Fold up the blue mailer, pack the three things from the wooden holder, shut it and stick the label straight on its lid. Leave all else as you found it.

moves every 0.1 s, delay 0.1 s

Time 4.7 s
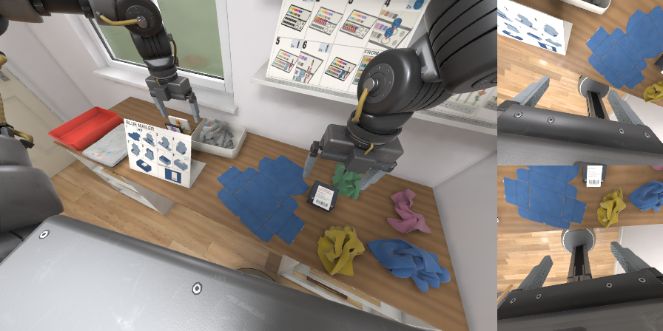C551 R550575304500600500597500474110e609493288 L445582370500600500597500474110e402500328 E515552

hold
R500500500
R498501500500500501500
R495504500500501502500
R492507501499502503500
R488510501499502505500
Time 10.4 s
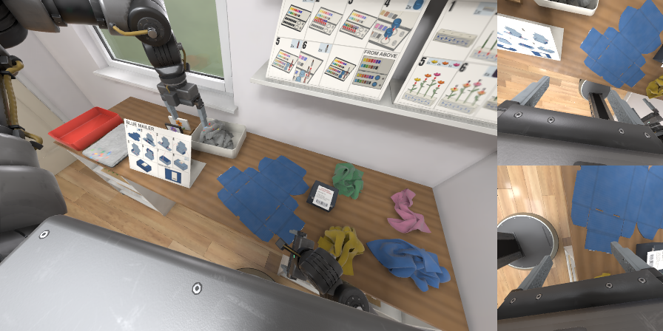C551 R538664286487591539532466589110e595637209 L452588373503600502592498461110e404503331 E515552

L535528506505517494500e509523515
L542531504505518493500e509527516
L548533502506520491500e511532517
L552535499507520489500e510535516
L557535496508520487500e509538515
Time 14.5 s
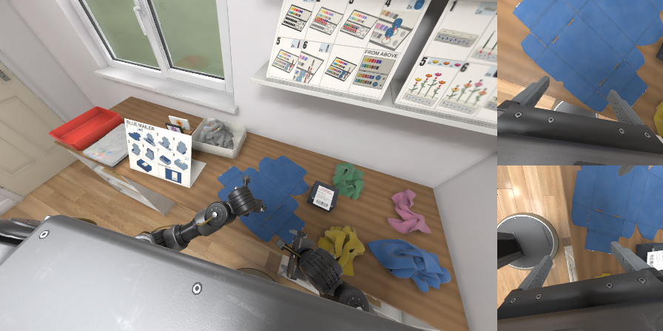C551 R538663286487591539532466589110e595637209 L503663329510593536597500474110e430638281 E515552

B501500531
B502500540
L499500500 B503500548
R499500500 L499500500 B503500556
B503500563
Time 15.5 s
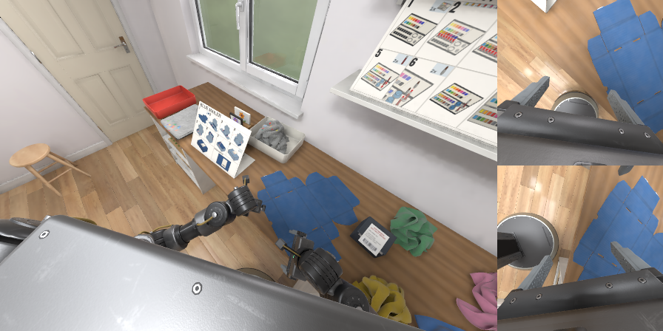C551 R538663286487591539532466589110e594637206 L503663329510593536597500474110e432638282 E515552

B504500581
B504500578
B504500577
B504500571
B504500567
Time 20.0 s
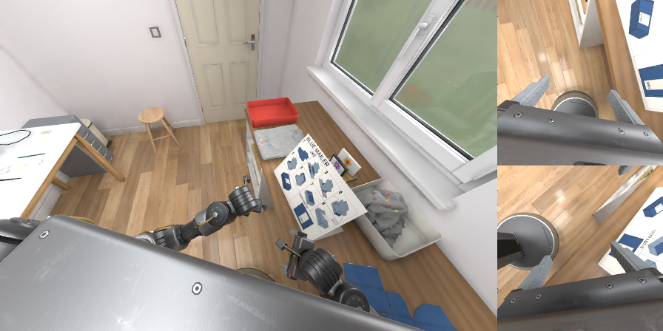C551 R539663286487591539533467589110e595637212 L503663329510593536597500474110e429638278 E515552

L501500499 B505500418
B505500416
B506500414
B506500414
B506500413
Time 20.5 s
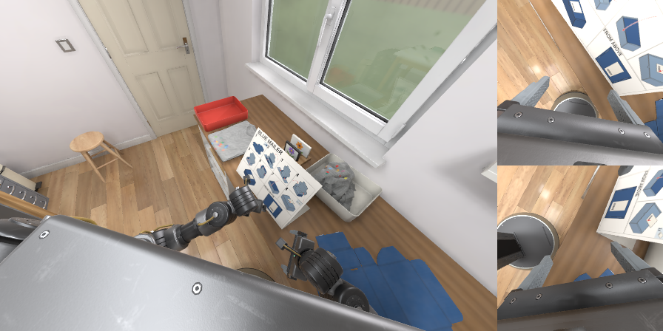C551 R539663286487591539533467589110e595637212 L504663329510593536597500474110e429638278 E515552

B506500411
B506500411
B506500413
B506500412
B505500414
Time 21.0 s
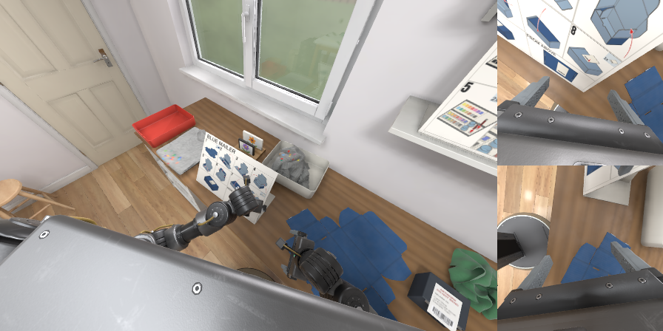C551 R539663286487591539533467589110e595637212 L504663329510593536597500474110e429638278 E515552

B505500415
B506500416
B506500419
B506500421
B505500422
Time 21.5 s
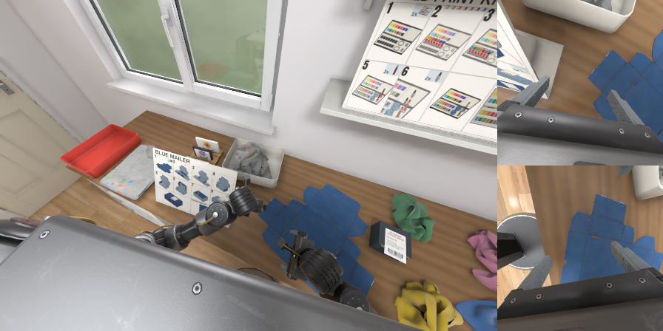C551 R539663286487591539533467589110e595637212 L504663329510593536597500474110e429638278 E515552

B505500425
B505500430
B505500433
B504500437
B504501441
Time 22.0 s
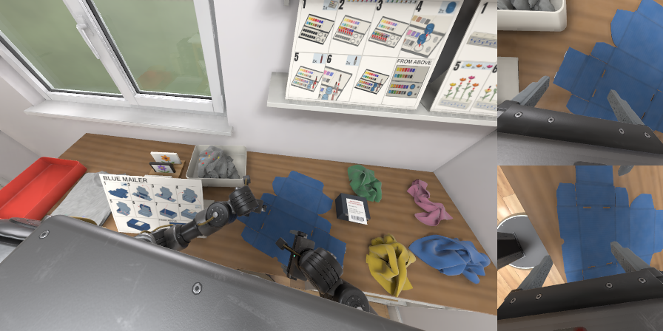C551 R539663286487591539533467589110e595637211 L504663329510593536597500474110e429638279 E515552

L499499500 B504501445
B504501450
B503501455
B503501459
R499500500 B503501464
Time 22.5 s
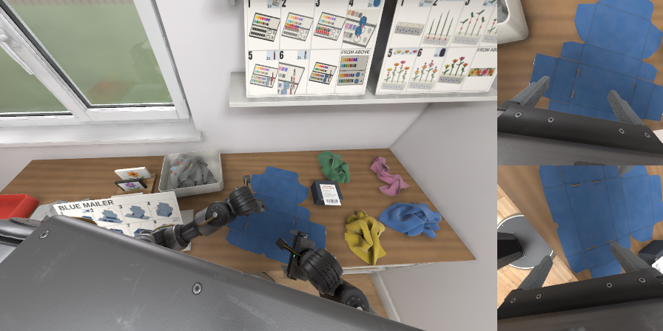C551 R539663286487591539533467589110e595637210 L503663329510593536597500474110e430638279 E515552

B502501469
L499500500 B502501474
B502501481
R500500500500499500500 B501501486
B501501492
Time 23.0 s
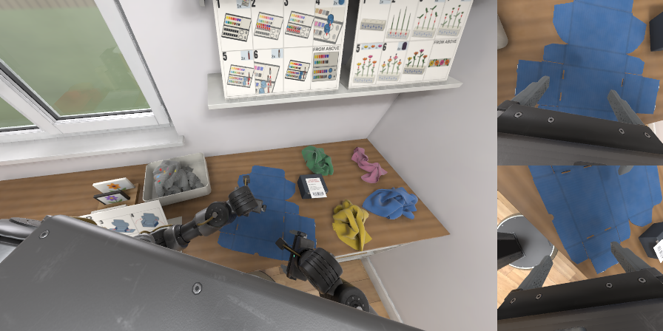C551 R538663286487591539533467589110e594637210 L503663329510593536597500474110e430638280 E515552

R499500500 L499500500
hold
hold
hold
hold
B500500500 E497505
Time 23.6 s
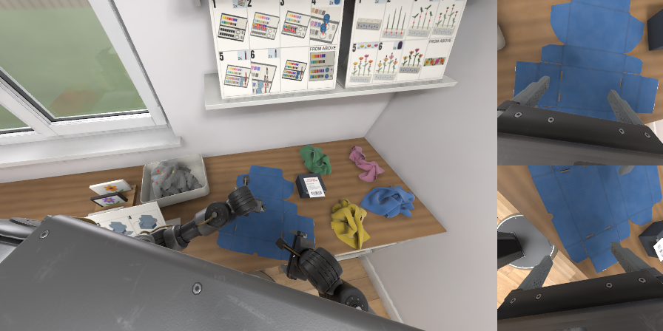C551 R538663286487591539532467589110e594637209 L503663329510593536597500474110e430638280 E515552

E491517
E487527
E488524
hold
hold
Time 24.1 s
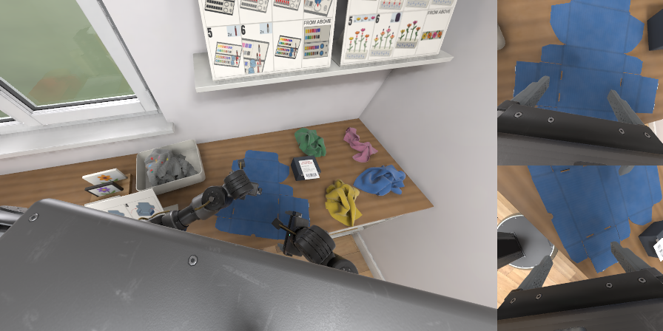C556 R536662290485591538528467590110e595635215 L499662331508593537598500479110e428636279 E512557

hold
hold
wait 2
R493510498497499498460 L500520507493498501480
R486521496493498496460 L501541514486497502500
R482527495491497495460 L501553515482496503500
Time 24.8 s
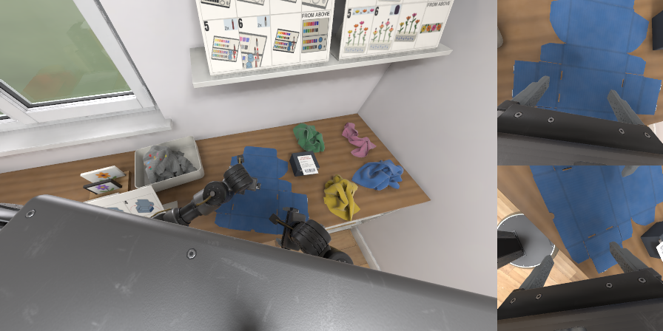C557 R534664290486592535526469591099e595635217 L498667333506595531598500481110e430637277 E512558

R482526495491497495460 L501553514482495503500
R482526494491497496460 L500554510482495503500
R482526495491497496460 L500551505484496503500
R481526494491497496460 L500537501490497502500
R481526494491497495466 L500521500496499501500
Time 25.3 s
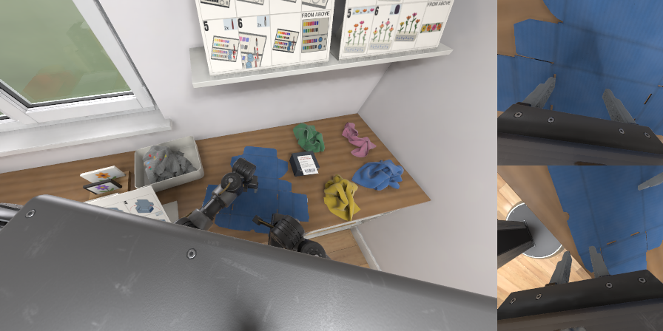C557 R525678287492598520519482597027e583639221 L498693338500600502599500488090e452637273 E512558

R481526494491497496500 L500511500
R482526495491496496500 L499509499
R482526494491496496500 L500508500
R483524495491497496500 L500509500
R489515497 L500510500
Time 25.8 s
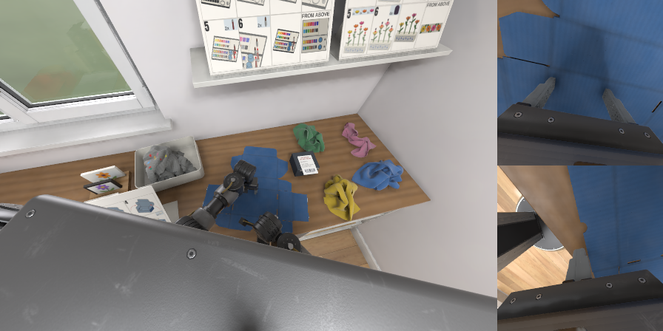C557 R515692285499600504512496599000e571640226 L498697339500600500599500488090e454637275 E512558

R496506501
hold
R501500502
hold
R500500501499500500500
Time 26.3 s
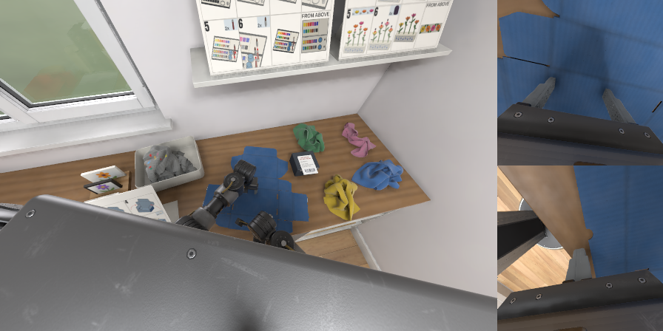C557 R513694284500600501512499599000e567640228 L498697339500600500599500488090e454637276 E512558

R500501502
R501507504
R501513505 L500511500
R501511507
R501505507
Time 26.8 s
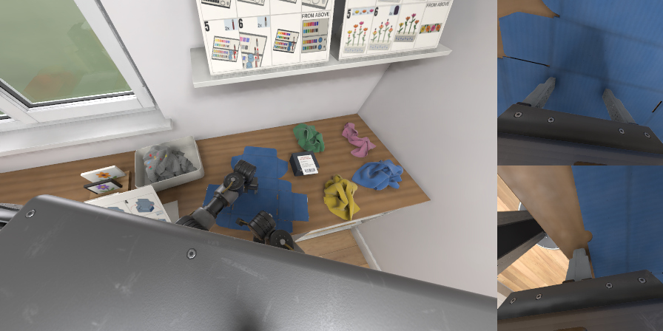C557 R514698285500600500512500599000e566640229 L499697339500600500599500488090e454637276 E512558

R501502508
R501501508
R501497507
R501494506
R501489508504500500500
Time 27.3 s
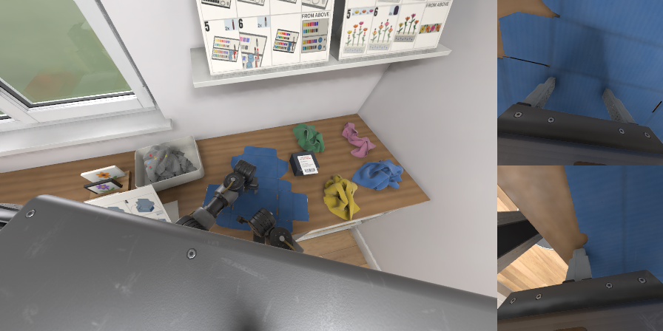C557 R514697287500600499511501599000e565640230 L499697339500600501599500489090e455637276 E512558

R501485510508500500500
R501483514511500499500 L499511499499500500500
R501482518513500499500
R500481522514500499500 L499511498
R501482526515500499500
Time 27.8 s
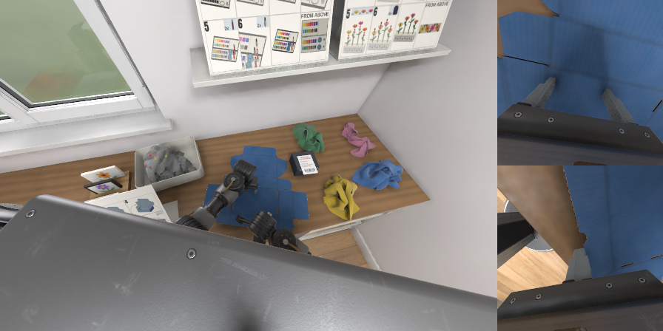C557 R515690291503599514511486598000e573640235 L498697340500600501599500489090e454637276 E512558

R501486531515500499500
R502492534515500500500
R503498536514500501500
R504501534513500503500
R504505533513500505500
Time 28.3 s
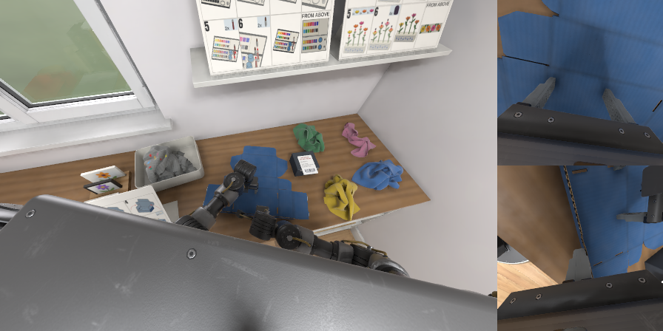C557 R515684304503593537511462592000e586634255 L499697339500600501599500489090e454637276 E512558

R505509533512501507500
R505513535508501508500
R506516535504501507500
R505519529
R504521521501500502500
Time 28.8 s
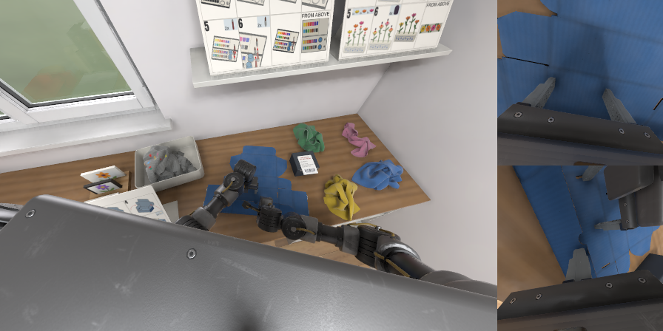C557 R517689319493586551517451586000e593628268 L499697340500600501599500489090e454637276 E512558

R504522516
R504520513
hold
R504515510499501500500
R504500505497507503500
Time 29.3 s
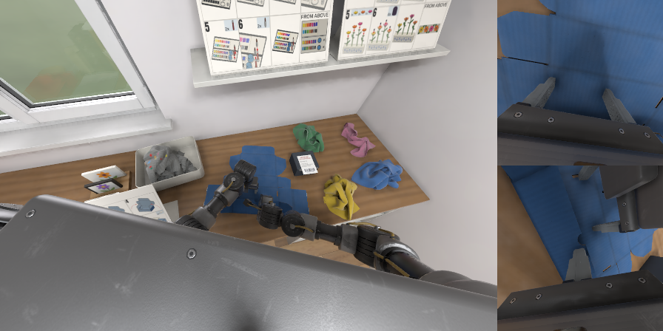C556 R517691322492585551518451585000e593628269 L499698341500600502599500489090e454637277 E512558

R505482498495514506500
R507468491495517508500
R507463484495518508500
R511471477495518508500
R514480471495518508500
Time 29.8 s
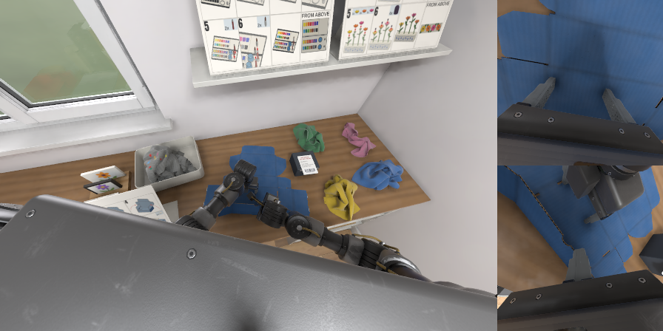C557 R520679316494589546543461581000e593632258 L499697339500600501599500489090e454637276 E512558

R518490465496518507500
R520496463496518507500
R522500463495519507500
R522504464495519507500
R522514473495518506500
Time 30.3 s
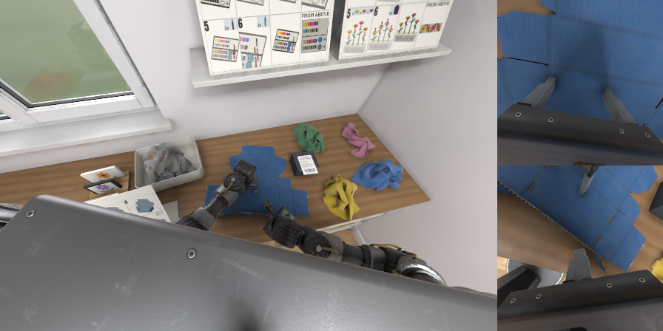C557 R529675298496591541571474565000e604629253 L499697339500600501599500489090e454637276 E512558

R523526483495518506500
R521535491495518506500
R519535497496517505500
R513524500497512503500
hold
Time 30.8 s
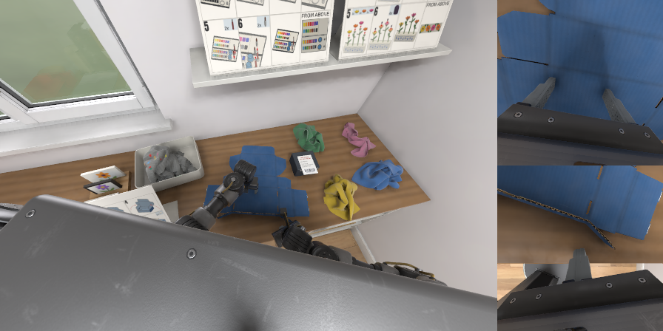C557 R540689291499594535590486542000e610629241 L499697339500600501599500489090e454637276 E512558

hold
hold
hold
hold
R500501502
hold
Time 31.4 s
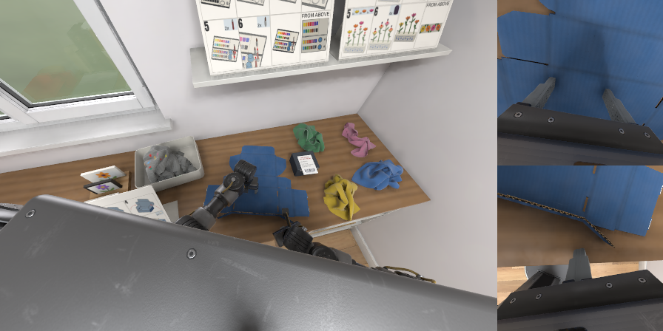C557 R540690291499594535591486540000e609630238 L499697339500600501599500489090e454637276 E512558

hold
hold
R507502511500503502500
R515504520499506503500
R522507524498508504500
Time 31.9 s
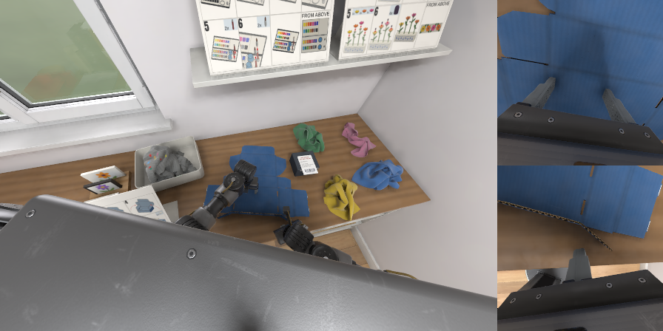C557 R542690294498594534592488538000e608631234 L499697339500600501599500489090e454637275 E512558

R525508527498509504500
R520507534497511504500
R510503545496515506500
R490501547495518508500
R471500541495519508500
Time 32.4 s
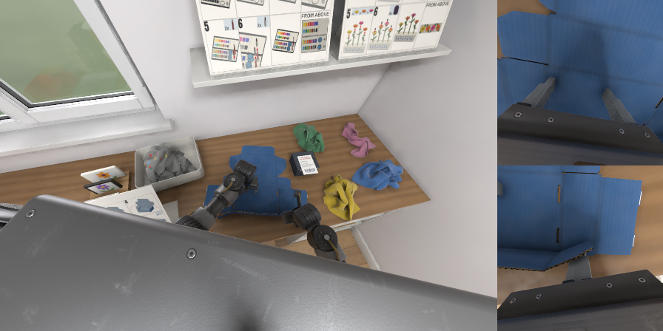C557 R550693311496595529598498519000e580639220 L499697339500600501599500489090e454637276 E512558

R459499526496517507500
R456499508497514506500
R462500491498510504500
R471501484
R484501486
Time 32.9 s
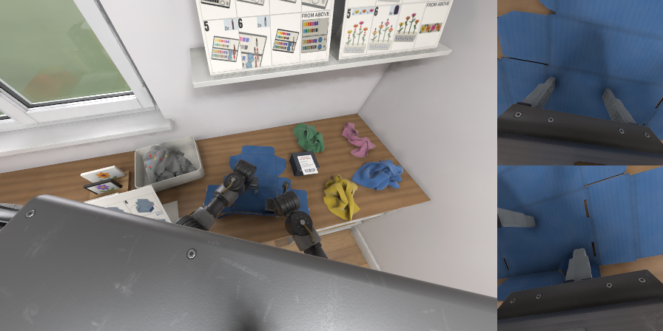C557 R531692316493597525599509494000e569640233 L499697339500600501599500489090e454637276 E512558

R492501492
R509500506
R528499521
R544498517
R549497498
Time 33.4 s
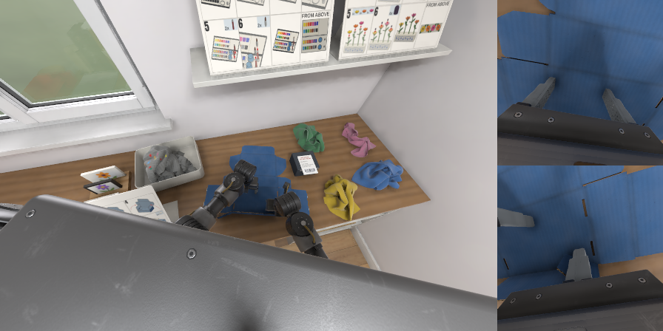C557 R535692318493596525599509494000e569640232 L499697339500600501599500489090e454637276 E512558

R551498492501500499500
R553500504503500497500
R556503517504500495500
R556504522504500495500
R556504522504501495500
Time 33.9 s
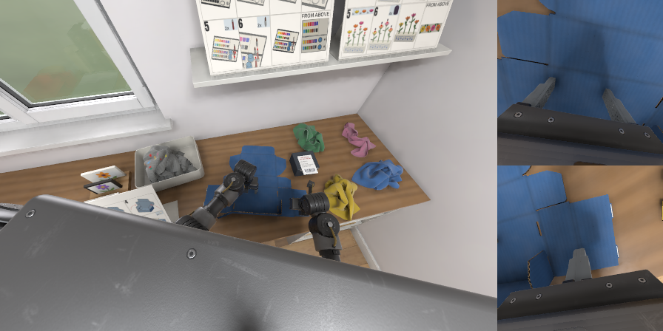C557 R562692320496596529600505495000e566640226 L499697339500600501599500489090e454637276 E512558

R556503521505501495500
R541507516
R518514509
R500515504500500499500
R494509501
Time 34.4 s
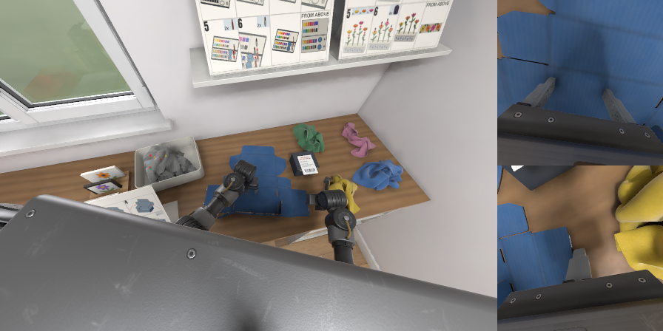C557 R580696327501594534600501494000e569640232 L499697339500600501599500489090e454637275 E512558

R493503501
R494501501
R495498501
R495495501
R494489501
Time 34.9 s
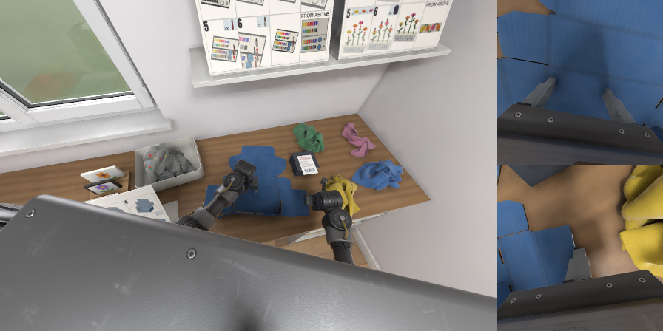C557 R579697327502594534600500494000e572640231 L498697339500600501599500489090e454637276 E512558

R493483501
R488478502
R482477502
R473479503
R466485503
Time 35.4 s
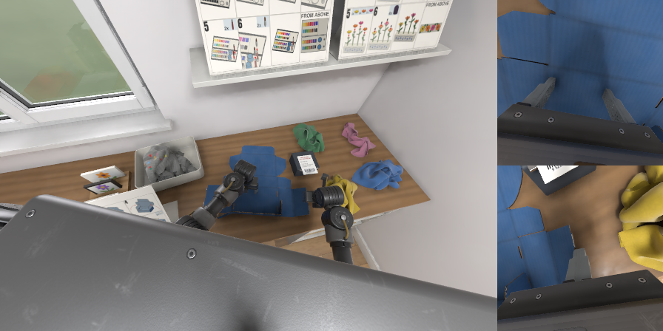C557 R575686327503594534600499494000e570640231 L498697339500600501599500489090e454637276 E512558

R461493504
R459503504
R477500514
R503493528499500501500
R515492543
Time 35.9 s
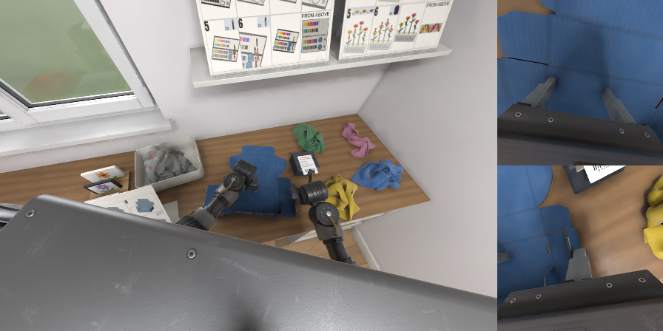C557 R561683330503594534600499494000e575640235 L499697339500600501599500489090e454637276 E512558

R510499552498500501500
R501516545
R497535530498500500500
R497537513
R498521504
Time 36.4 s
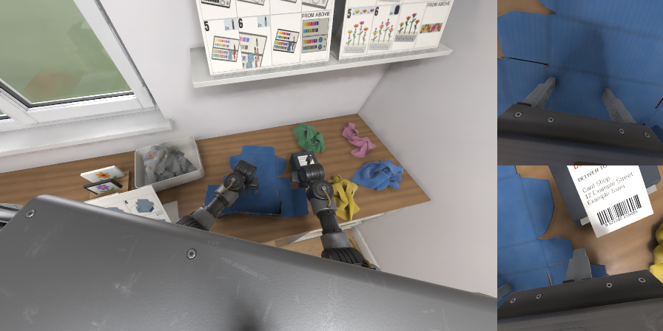C557 R564690349502595531600500494000e571636254 L499697339500600501599500489090e454637275 E512558

hold
R500501500
hold
R500503501
R499511501
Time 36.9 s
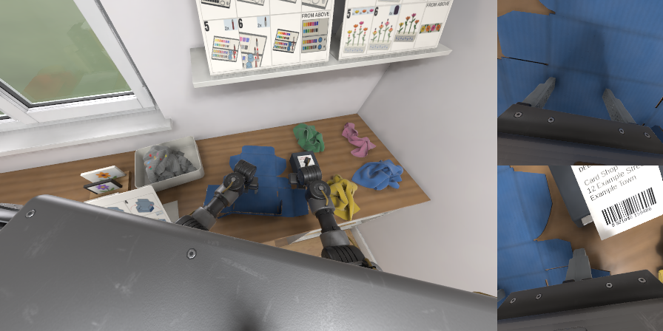C557 R563693350502595531600500494000e571636256 L499697339500600501599500489090e454637276 E512558

R497517500
R495513500
R494506501
R494502502
R494500502
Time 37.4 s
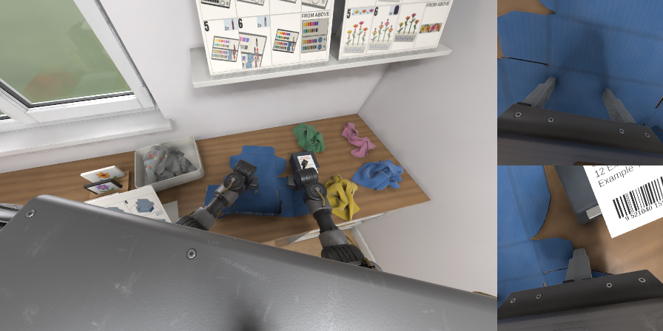C557 R562697349502595531600500494000e571636256 L499697339500600501599500489090e454637276 E512558

R496497502
R496492502
R494483502
R490476502500500501500
R483473502
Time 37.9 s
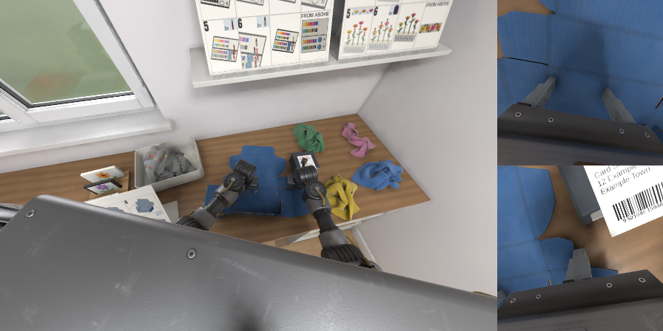C557 R560692350502595531600499494000e571636256 L498697339500600501599500489090e454637276 E512558

R475474503
R466481503500500503500
R460490504500500505500
R458500504500500505500
R461506505500500505500
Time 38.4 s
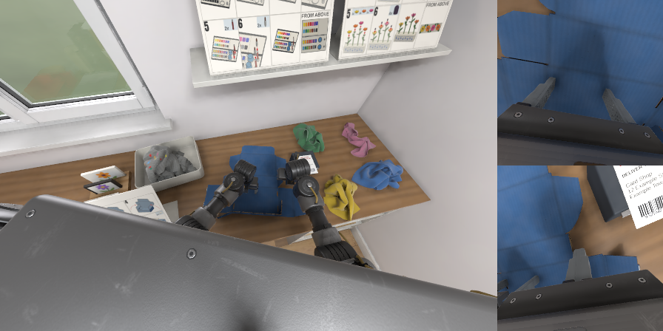C557 R546683350499595531600504493000e566635258 L499697339500600501599500489090e454637276 E512558

R466516504500500504500
R473525503500500503500
R486532502500500502500
R496527501
R501498499499500499500
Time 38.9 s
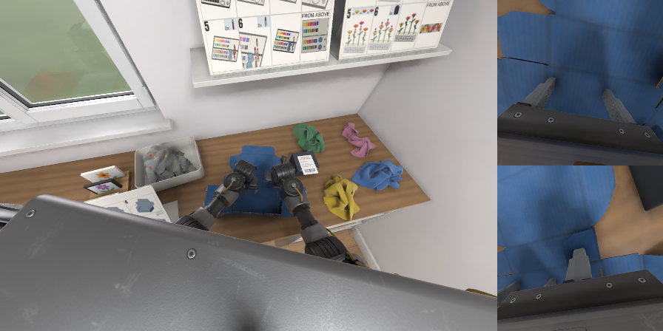C557 R533693351494595531599509493000e559634261 L499697339500600501599500489090e455637276 E512558

R499467497498499498500 L498508498
R495453491496499498500 L498495498
R493458481495500498540 L497479496500500500460
R490478466495500498540 L492460492503499498460
R489500454495500498540 L486452483504499498460
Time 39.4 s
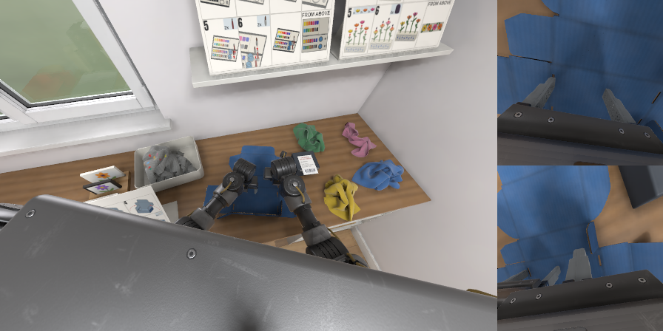C557 R531678345496596527600506494000e560634258 L498692337500600501599500489090e453637273 E512558

R489518452495500497540 L482452475505499498500
R490529459496500497540 L480458469505499498460
R493541472495500498532 L478475461505498498460
R495545483496500499500 L477490454505498498460
R497534491497500499500 L476499448505498497469
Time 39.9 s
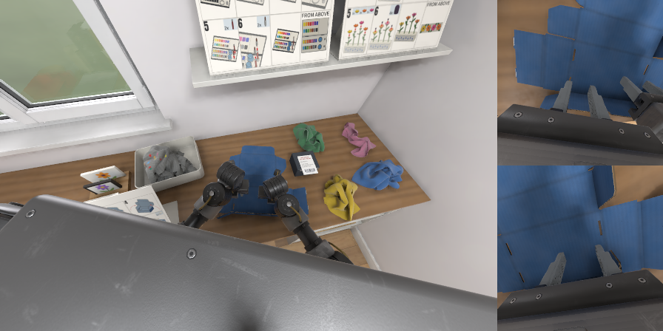C557 R526691326500598519600501493060e565638249 L488673323504599511600497491024e439640262 E512558

R498518496 L477503447505499497500
R499510499 L479511450505499497500
R500511499 L482523459505499498500
L489539476505499497500
L494547492504499497500
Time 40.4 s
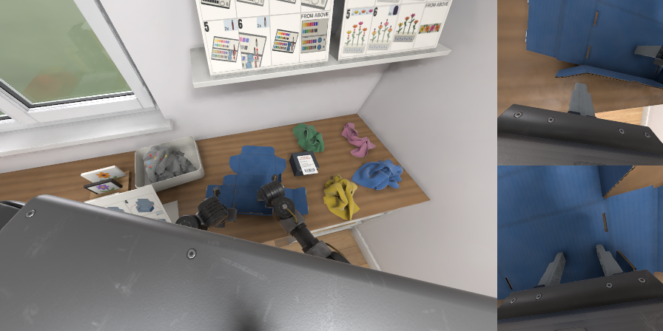C557 R526697326501598518600500493060e564638250 L478679300508598521600493493000e411636248 E512558

L498534501502499498500
L500514502
R500511499 L502502500
hold
hold
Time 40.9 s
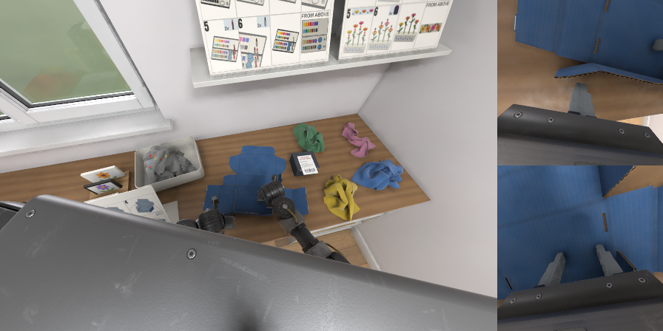C557 R526697326501598518600500493060e563638249 L477690299510597524599491494000e400632256 E512558

L494503512
L483508526
L481510536
L490507544
L509503547
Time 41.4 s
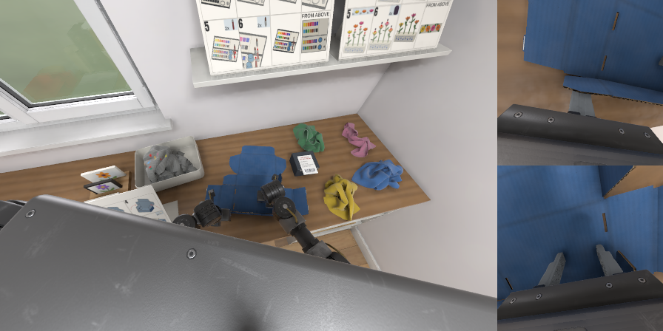C557 R526697326501598518600500493060e564638250 L472692309510597523599491494000e411635241 E512558

L529501542
L541500526
L545499506
L538499490
L529500482
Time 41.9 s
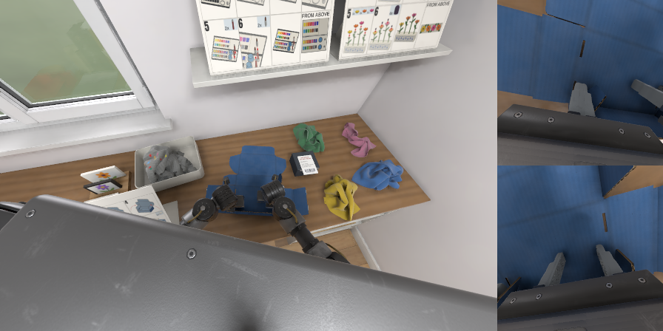C557 R526697325501598518600500493060e564638249 L488692320510597524599492494000e425639255 E512558

L517501483
L509501489500500499500
L496500503
L478499520
L461498523
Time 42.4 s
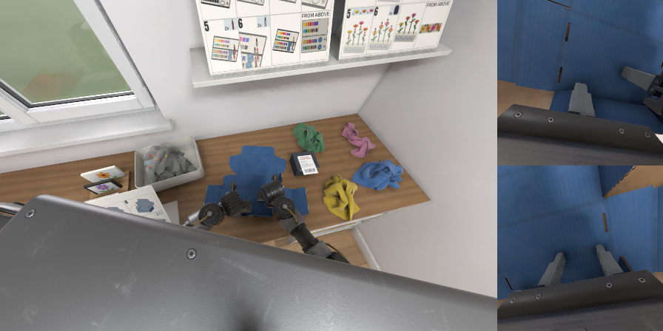C557 R526697326501598518600500493060e564638249 L493692316510597524599491494000e422638261 E512558

L451497507
L456495488
L475492477
L492490475
L499490475
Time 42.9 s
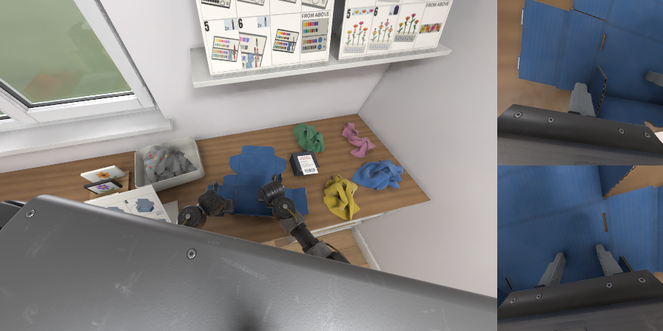C557 R526697326501598518600500493060e564638249 L475689314511596524599491494000e421638242 E512558

L505491474
L517493471
L522497479
L522500499
L519501514
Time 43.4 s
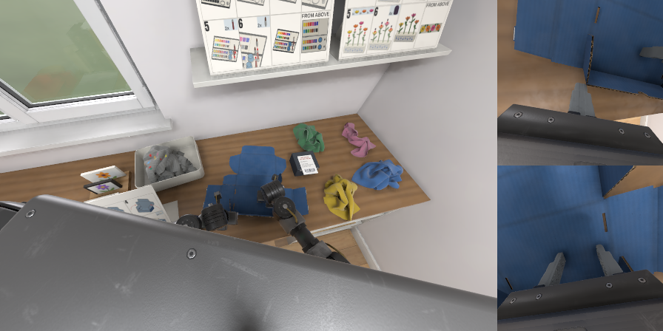C557 R526697326501598518600500493060e564638249 L481685302510596525599491494000e405634255 E512558

L510500518
L493500516500500500500
L472501512502500501500
L457503512503500502500
L453505519503500503500
